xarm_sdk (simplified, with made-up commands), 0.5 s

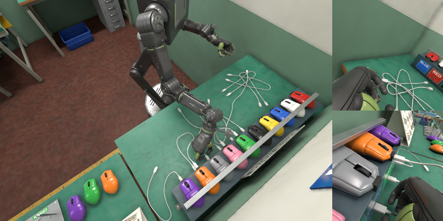R 467 -569 33, 37 -21 -90, -49 -87 0, 11, tips 18 28 106, 17 66 108, 6 43 72, -10 40 65, -21 39 59. L 402 72 95, 50 -72 -47, -82 -57 0, 10, tips 17 -29 106, 17 -65 108, 6 -43 74, -10 -40 66, -21 -39 59. Base. Camera 408 -801 855, -24 42 -87, 91 41 -5
right.set_servo_cartesian([467.4, -568.7, 32.9, -180.0, -25.4, -29.5])
right.set_gripper_position(99)
right.move_thumb(17.7, 28.4, 106.4)
right.move_index(17.4, 65.9, 107.5)
right.move_middle(6.3, 43.4, 71.7)
right.move_ring(-9.9, 40.0, 65.3)
right.move_little(-21.3, 38.9, 59.0)
left.set_servo_cartesian([401.8, 71.6, 95.3, 179.8, -61.7, -55.1])
left.set_gripper_position(86)
left.move_thumb(17.5, -29.4, 106.4)
left.move_index(17.4, -64.9, 108.0)
left.move_middle(6.3, -43.4, 74.0)
left.move_ring(-9.8, -40.2, 66.2)
left.move_little(-21.4, -39.0, 59.4)
base.move(0.0, 0.0, 0.0)

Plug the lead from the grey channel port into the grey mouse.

right.set_servo_cartesian([454.6, -560.3, 54.4, -180.0, -25.4, -29.5])
right.set_gripper_position(89)
right.move_thumb(17.7, 29.4, 106.4)
right.move_index(17.0, 65.4, 107.5)
right.move_middle(6.3, 43.6, 74.0)
right.move_ring(-9.9, 40.0, 65.4)
right.move_little(-21.1, 39.4, 59.6)
left.set_servo_cartesian([401.7, 71.7, 95.4, 179.7, -61.8, -55.0])
left.set_gripper_position(87)
left.move_thumb(17.4, -28.6, 106.5)
left.move_index(17.5, -65.2, 107.8)
left.move_middle(6.3, -43.6, 74.0)
left.move_ring(-9.8, -40.2, 65.9)
left.move_little(-20.8, -39.3, 58.8)
base.move(0.1, -0.1, 0.0)
